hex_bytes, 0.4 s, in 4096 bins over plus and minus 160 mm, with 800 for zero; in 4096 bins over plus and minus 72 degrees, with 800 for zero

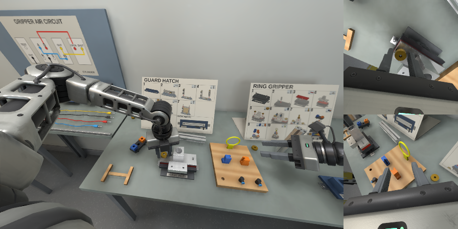R 358 371 267, -67 55 50, 59 0 80, 50. L -32 416 274, 0 100 0, 98 0 21, 35. Base. Head 22 38. Camera 495, 0 61 79, 100 0 0

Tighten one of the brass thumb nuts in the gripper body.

8008008008008008008BC8008008007FD8022C9AEE800800800800800
